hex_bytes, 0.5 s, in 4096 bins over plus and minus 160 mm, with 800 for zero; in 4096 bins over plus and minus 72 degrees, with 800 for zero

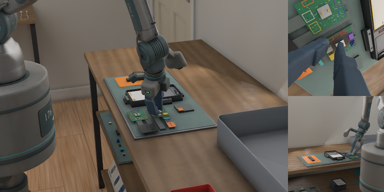R 20 661 1471, 4 93 36, 45 -34 83, 16. Base. Camera 706, -1 39 92, 100 4 0

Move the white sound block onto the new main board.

80E7EC84B7F18167E1D29800800800
